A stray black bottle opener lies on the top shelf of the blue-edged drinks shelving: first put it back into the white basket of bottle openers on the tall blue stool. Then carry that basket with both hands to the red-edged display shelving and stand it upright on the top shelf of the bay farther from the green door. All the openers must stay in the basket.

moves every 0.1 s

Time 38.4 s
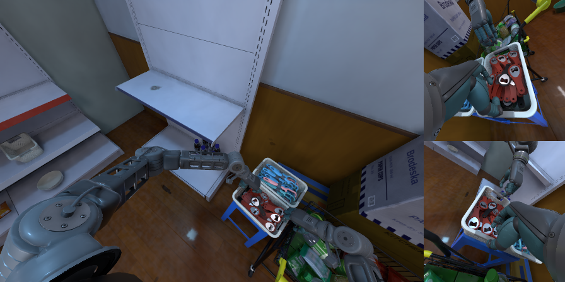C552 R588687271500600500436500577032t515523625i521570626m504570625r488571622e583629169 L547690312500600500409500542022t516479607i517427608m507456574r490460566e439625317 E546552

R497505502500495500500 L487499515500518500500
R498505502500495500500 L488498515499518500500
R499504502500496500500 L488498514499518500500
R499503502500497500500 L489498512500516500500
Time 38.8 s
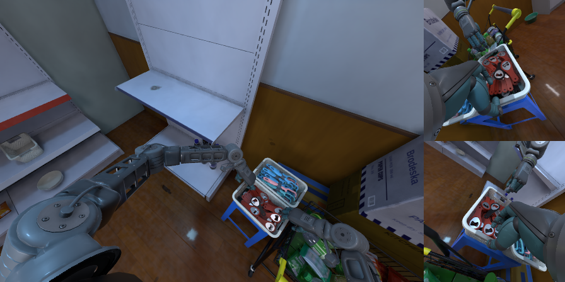C552 R588689272500600500431500573032t515523625i521570626m504570625r488571622e583629172 L542690318500600500423500564022t516479607i517427608m507456574r490460566e440623318 E546552

R498502501500498500500 L492499509500512500500
L495500506500508500500
R500501500500499500500 L497500503
L499500501500501500500
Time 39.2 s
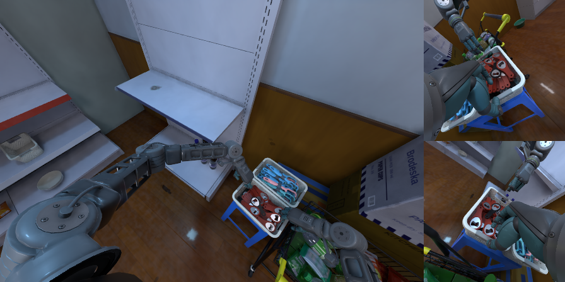C552 R587690272500600500430500571032t515523625i521570626m504570625r488571622e583629173 L540689320500600500430500571022t516479607i517427608m507456574r490460566e441622319 E546552

hold
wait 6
Lt500500501i500499502m500500501
Lt501505508i499493510m499500512r500501505
Lt501516516i501480516m498491532r499500525
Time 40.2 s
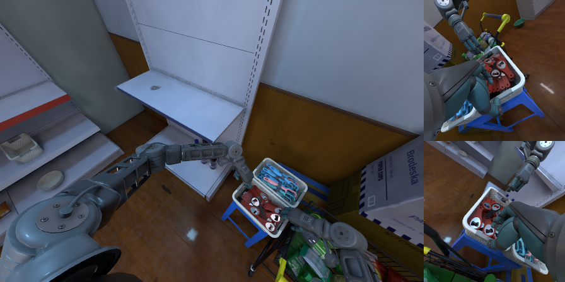C552 R587690273500600500430500571032t515523625i521570626m504570625r488571622e583629173 L540689320500600500430500571026t517481611i516422615m506457581r490461569e441622319 E546552

Lt501527516i502474514m498463547r498473550
Lt498528508i504479506m498440537r497446550
Lt499517501i504491500m499447518r498436529
Lt498508498i503495499m500474502r500463507
